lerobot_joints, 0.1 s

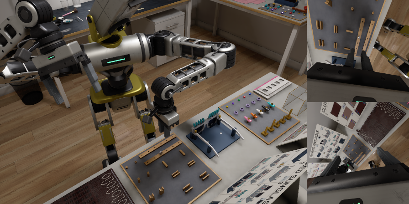R joints 123 41 -73 95 -75 103 -93, 431 -152 433, 40 18 -90, -36 -87 -34, 110. L joints 99 34 -94 109 97 -88 1, 398 98 141, 0 0 -100, -96 -27 0, 20. Torso joints 344. Base. Camera 935 -95 799, -72 21 -66, 32 94 -5
{"right_j1.pos": 122.9, "right_j2.pos": 40.8, "right_j3.pos": -72.5, "right_j4.pos": 95.0, "right_j5.pos": -74.8, "right_j6.pos": 103.3, "right_j7.pos": -93.3, "right_grip.pos": 100, "left_j1.pos": 98.6, "left_j2.pos": 33.8, "left_j3.pos": -93.9, "left_j4.pos": 109.4, "left_j5.pos": 97.0, "left_j6.pos": -88.5, "left_j7.pos": 1.2, "left_grip.pos": 18, "t1.pos": 344.0, "forward.pos": 0.0, "left.pos": 0.0, "turn_left.pos": 0.0}

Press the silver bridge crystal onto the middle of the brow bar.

{"right_j1.pos": 122.9, "right_j2.pos": 40.8, "right_j3.pos": -72.5, "right_j4.pos": 95.0, "right_j5.pos": -74.8, "right_j6.pos": 103.3, "right_j7.pos": -93.3, "right_grip.pos": 100, "left_j1.pos": 96.5, "left_j2.pos": 30.8, "left_j3.pos": -94.8, "left_j4.pos": 107.6, "left_j5.pos": 94.8, "left_j6.pos": -86.7, "left_j7.pos": 2.4, "left_grip.pos": 18, "t1.pos": 343.9, "forward.pos": -0.1, "left.pos": 0.0, "turn_left.pos": 0.0}
